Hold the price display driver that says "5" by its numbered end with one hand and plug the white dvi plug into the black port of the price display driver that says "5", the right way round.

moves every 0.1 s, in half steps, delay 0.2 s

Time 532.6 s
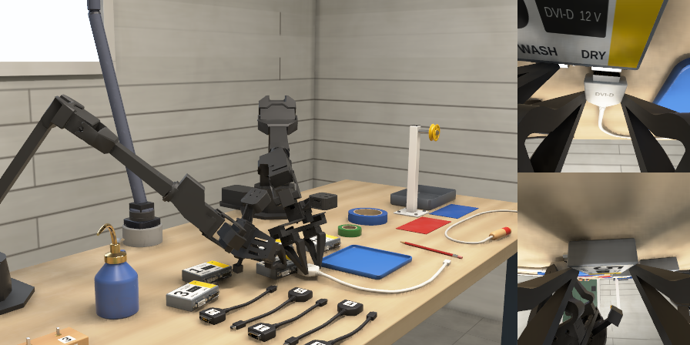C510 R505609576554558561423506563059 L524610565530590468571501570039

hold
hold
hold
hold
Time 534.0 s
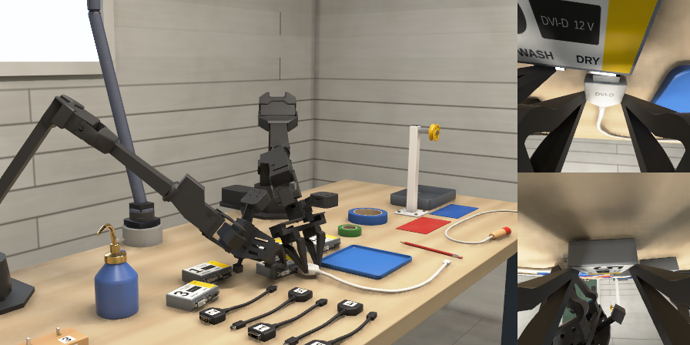C510 R505609576554558561423506563059 L524610567531589467569504573039

R559498308494548497500 L339502532511520508500
R558500309494548497500 L345500526
R543506345494538500500 L376488511504516507500
R524514388496528504500 L412476496499512504500
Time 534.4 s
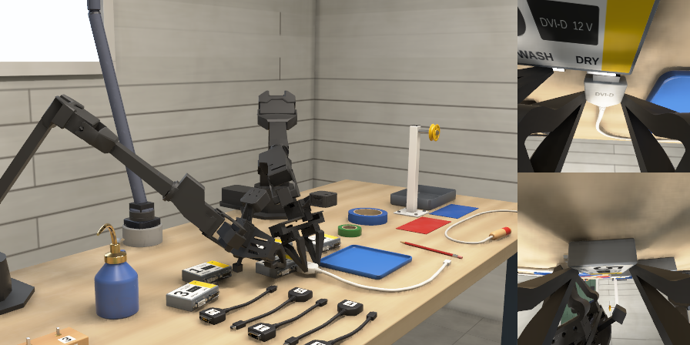C510 R504609577554558561422506563060 L524610568532590468567502574039

R510472501501500493500 L500470489493500499500
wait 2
L498472487
R509472503
R507476501501500496500 L503472486
R503486503501500499500 L505472483493500502500
R499496501501500501500 L509472479
R493506502500500503500 L512474476496502502500
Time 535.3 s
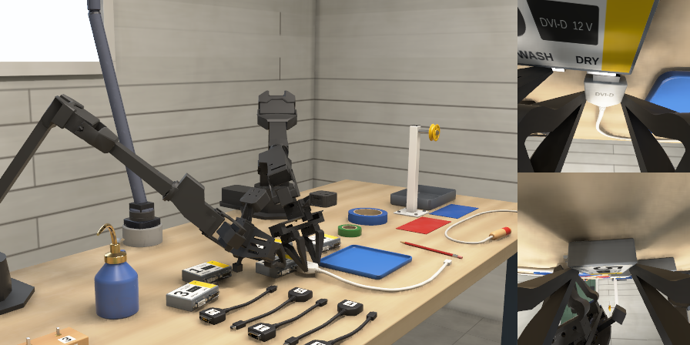C510 R504609577554558561422507562060 L524610569532589469567502574039

R486516500500500506500 L511472477496502499500
R480526500500500508500 L501458482491502497500
R477530501 L490450485489502497500
R477532501
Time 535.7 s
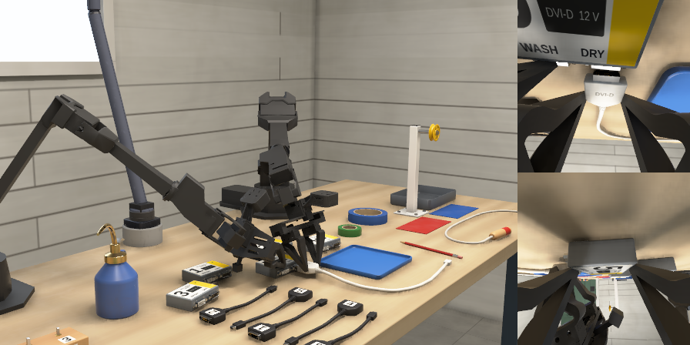C510 R504609577554558561422506563060 L525610567531590469568502573039

R477532501499500510500
hold
L496452490489500500500
L497454489
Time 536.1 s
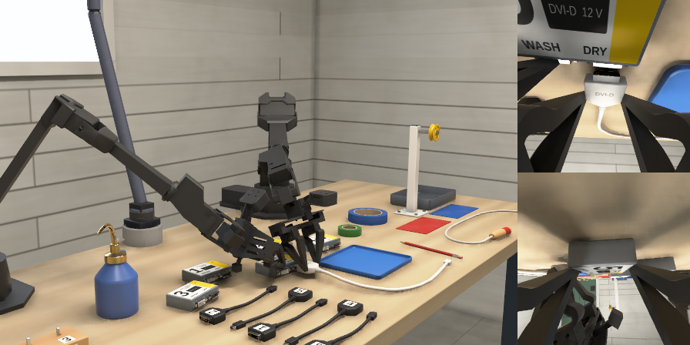C510 R504609577554557561422506563060 L524609567532589468568502573039

L497452489
hold
hold
L496452490
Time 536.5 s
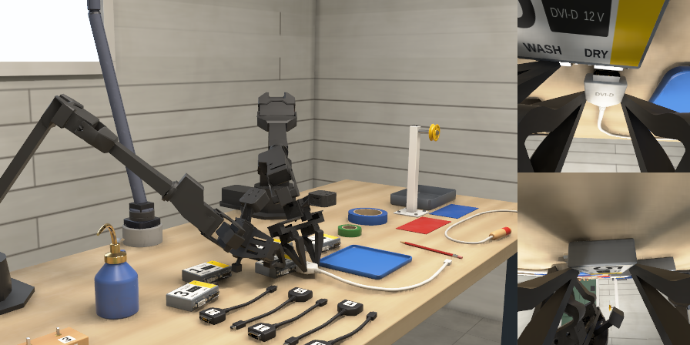C510 R504609577554557561422506563060 L524609567531589468568502573039

L497456492
L496458493
L496458493
hold
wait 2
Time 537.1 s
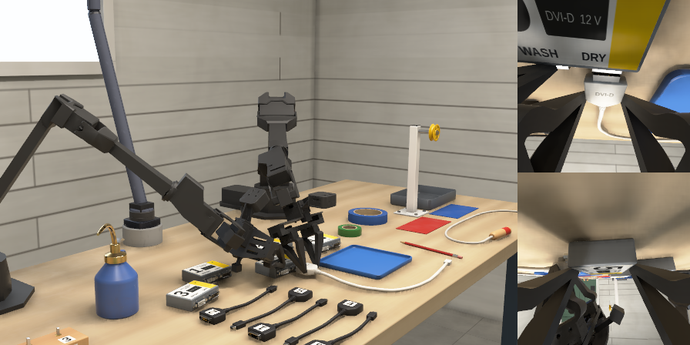C510 R504609577554557561422506563060 L524610567531589468568502573039

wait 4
L493450490
L491448492
L489448492
L486448492
hold
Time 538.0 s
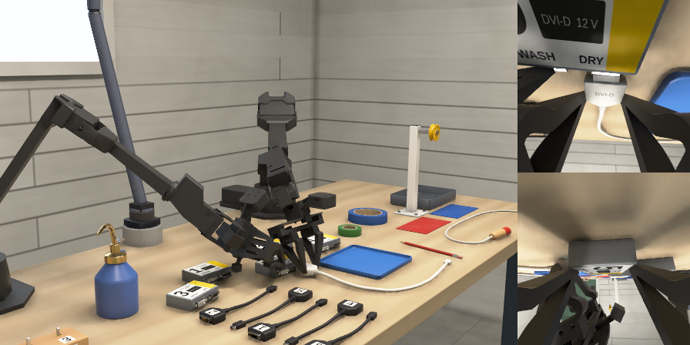C510 R504609577554557561422506563060 L524611568532589468568502573039

L490450490
L491450489492502500500
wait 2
L491450489
hold
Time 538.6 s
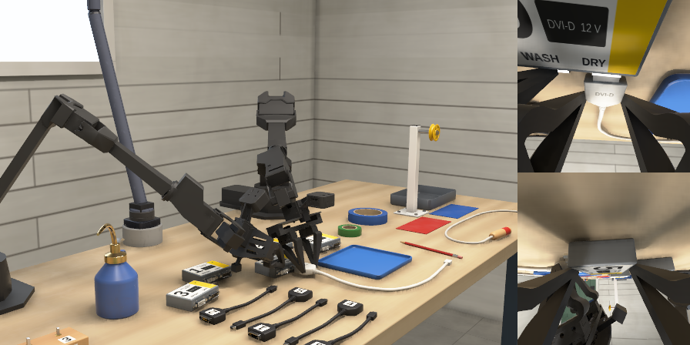C510 R504609577554558561422506563060 L523611568531589468568502573039

hold
R486530492499502510500 L481454491
R493528485497504509500 L473456494493504499500
R498524473499508507500 L462460497494504500500
R505522463497512506500 L452462501496504502500
R510520452499514504500 L441466504
R516516435497518503500 L425470509499504504500
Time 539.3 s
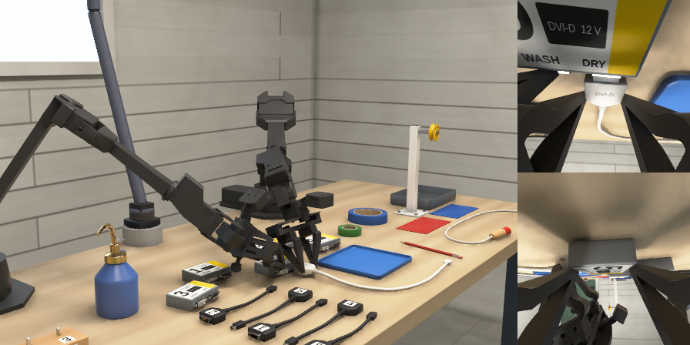C510 R504609578554558561422506563060 L523611568532589468568502574039

R534502392497528500500 L385482522503510506500
R550490349497540497500 L348492534509516505500
R556488337496542496500 L341494533
R553490340496540496500 L352492525
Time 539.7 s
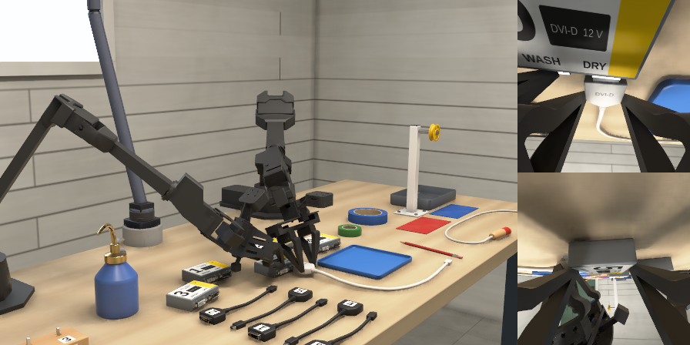C510 R504609578554558562422506562060 L522611569533589470565502576039

R534504386497528500500 L400478504499512507500
R511518436499514504500 L449466487493506504500
R498526462499508507500 L474458481489502503500
R485532483499502510500 L494450475487500502500
R475538501500498511500 L512444470484498502500
R466542518499494513500 L528440468482496499500
R464544523 L530438468482496499500
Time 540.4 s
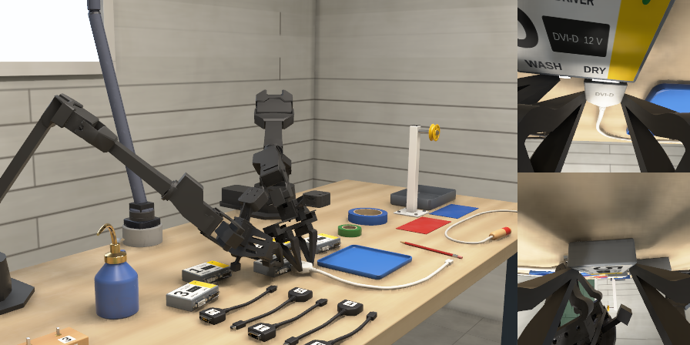C510 R503609579553558562422506562060 L521611571534590471565500576039

R465544522 L529440470
R473540510497496511500 L516444471484498499500
R482536499499500510500 L506448473
R484536496 L502448474486500500500
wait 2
R495530476497506509500 L480456478489508500500
R508524457497512506500 L459462483490514502500
R516522443497516506500 L443468487493516502500
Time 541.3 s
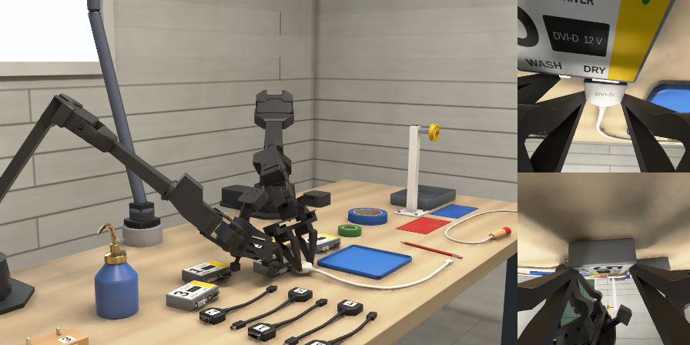C510 R503609579553558562421506562060 L521610571533590471564501576039

R525516422497520503500 L422474495496518504500
R541508382496530499500 L380486510502520507500
R557500342496542496500 L342498523506526508500
R560498333496544496500 L335502528507526510500
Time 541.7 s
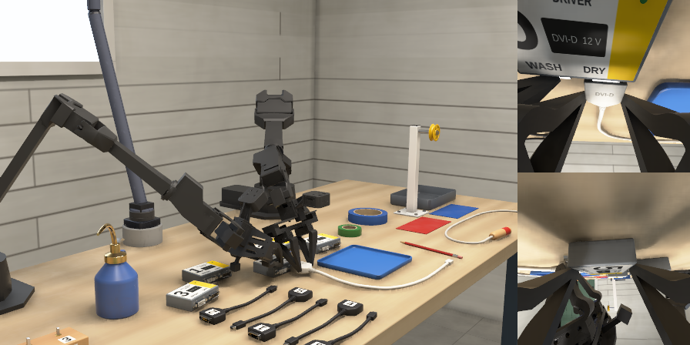C510 R503609579553558562422505562060 L521611570533590470567500574039

R556500340496542496500 L345498523506524508500
R534512389496530502500 L393482502500516506500
R511524442497516506500 L444464483493508504500
R498530468497508509500 L473456477489504503500
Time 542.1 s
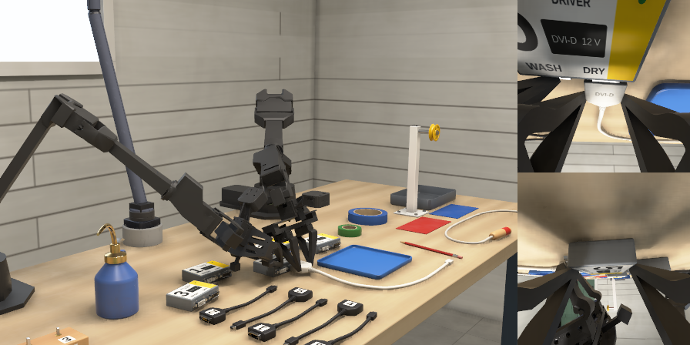C510 R503609579553557562422506562060 L521611571532590470567500574039

R486536486499502510500 L492448470486502500500
R476538505497498511500 L512442467483500500500
R467542521499494513500 L530438463482498499500
R465542525499492513500 L535438464480496498500
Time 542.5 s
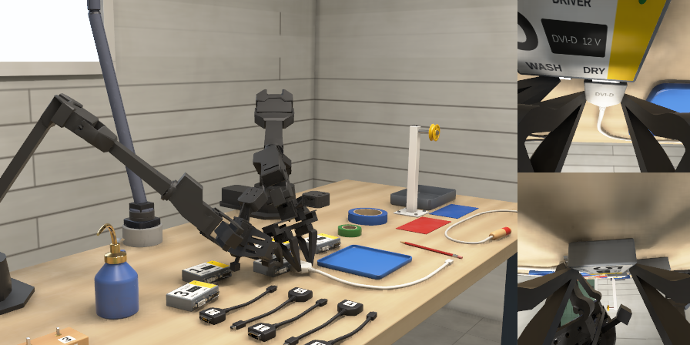C510 R503609579553557562422506562060 L521611571532590471567500574039

R465542525 L530438465480496498500
R472540515497494511500 L521442470482498499500
R479536505497498509500 L506448473484500499500
R480536503 L505448474
hold
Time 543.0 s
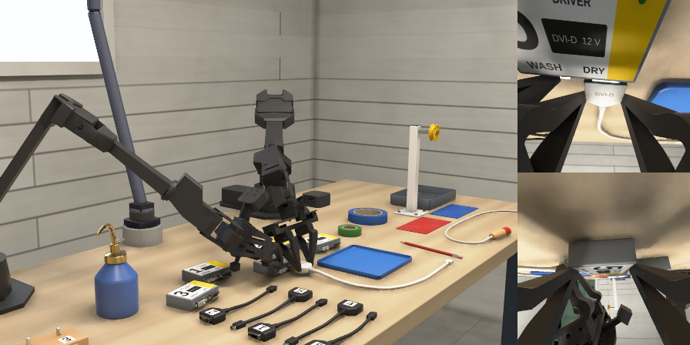C510 R503609579553557562422505562060 L521610570532590470567501574039

hold
R499526472497508506500 L468460481490506502500
R518516435496518504500 L429474490494514503500
R543504383494530500500 L379490508500522506500
R564494337494542497500 L332504528507528507500
R570490326494544494500 L322504532509528508500
R566492333496542496500 L334500529509526508500
R548504383497530500500 L387482505500518506500
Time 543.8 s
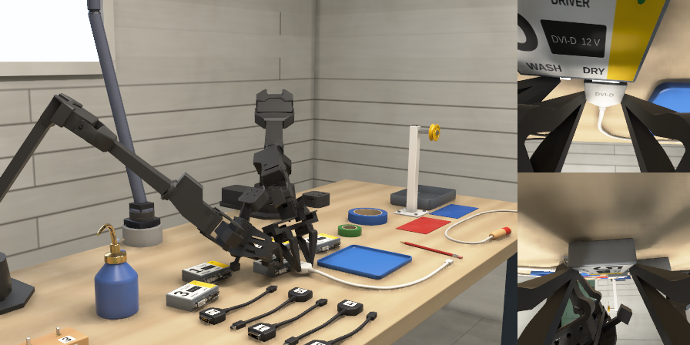C510 R503609579553558562422506562060 L521611570532590469568501573039

R527518437499516504500 L445460486494510503500
R512524464500508506500 L475452476490506502500
R500530486500504506500 L495446470486502500500
R486534503500498508500 L513440463482500499500
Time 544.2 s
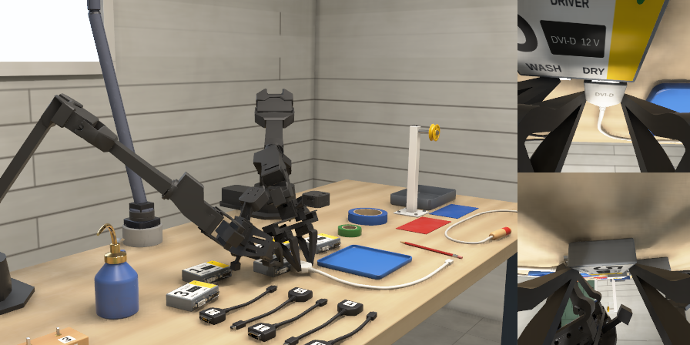C510 R503609579553558562421505562060 L521611571532590470568500573039

R475540520499494510500 L530436460479498499500
R472540523499492510500 L533436460
L530436463
R478536515497496509500 L515440467482498499500
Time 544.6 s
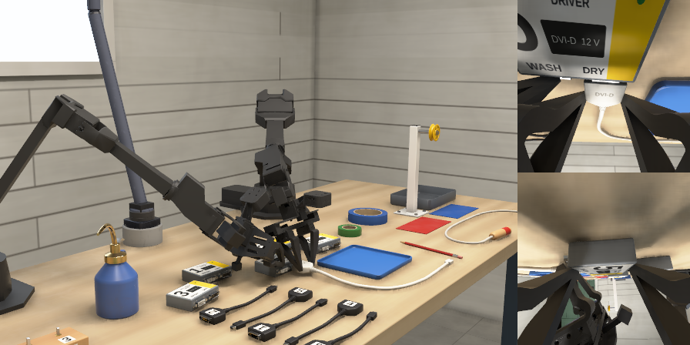C510 R504609579553558562422505562060 L522610571532590470568500573039

R482534505497498509500 L502444472484500499500
R483532500 L499444472
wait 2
R496496504500500500500 L501454479489500500500
R507466507504500493510 L503460486492500500517
R510458507 L504462487
R510456507 L504466490494500500500
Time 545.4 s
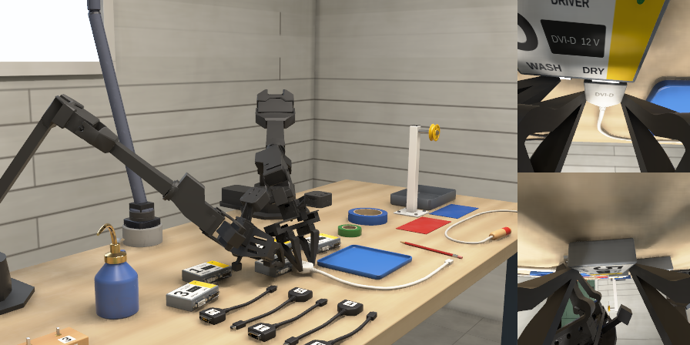C510 R504609579553558562422505562060 L522610571531590470568501573040

hold
R510454507 L498462490
R503442497 L491448495
R494424486 L483428500492502500500
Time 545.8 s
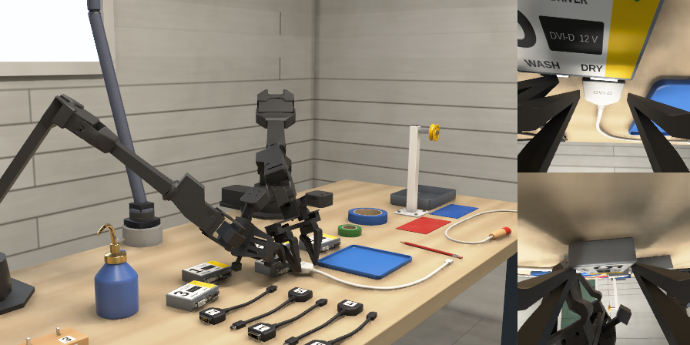C510 R504609579553558562422504562066 L522610571531590471567500574056

R482406472 L479406513
R474396455 L481390526
R466390446 L495382543492502500500
R461388443503502491500 L510380554492500500500
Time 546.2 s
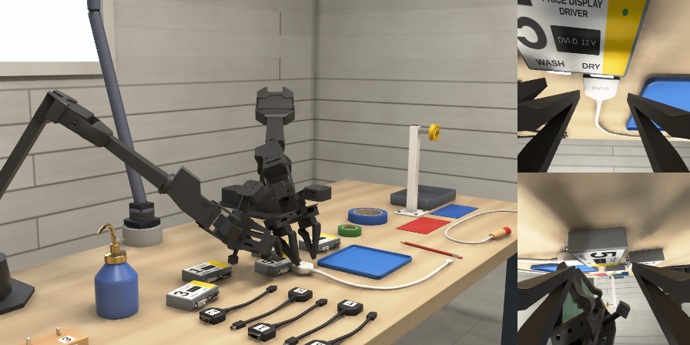C510 R501604577552557563421504561066 L521606573531590471567500574056

R456388447 L514380561
R459392453 L515388559
R465404461 L514402552
R474420469 L509418539
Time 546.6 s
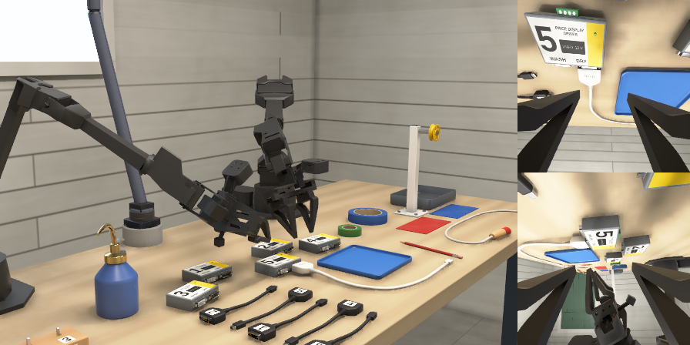C510 R495592569553557563422504562066 L521593581531590470568501574056

R483440481 L506438525
hold
hold
R500466494
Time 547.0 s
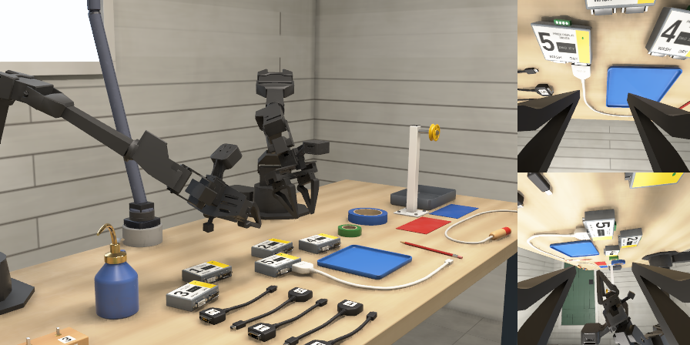C510 R490584565553556563421504562066 L521585587531590470567501574056

L506466500
hold
hold
hold
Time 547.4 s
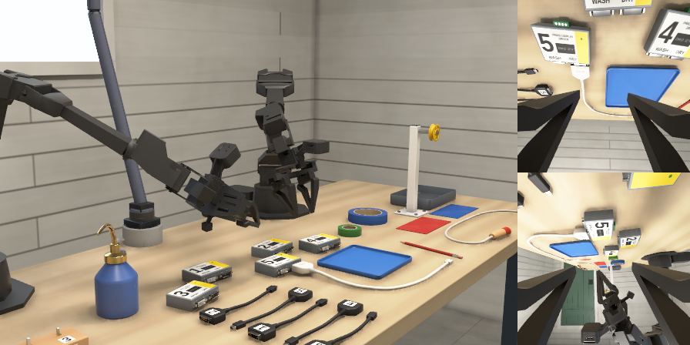C510 R490584565553556564421504561066 L521585588531590470567501574056

hold
hold
hold
hold
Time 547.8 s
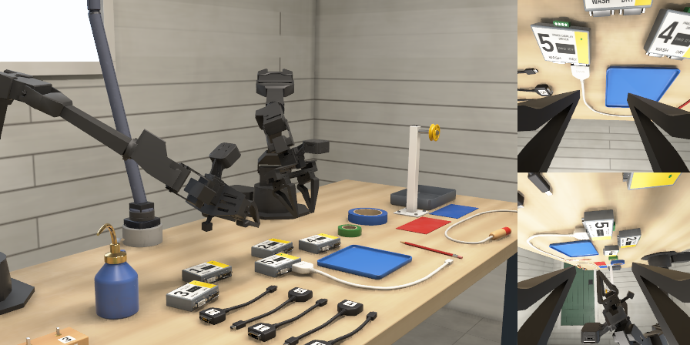C510 R490584565553556564421504561066 L521585588531590470567501574056

done
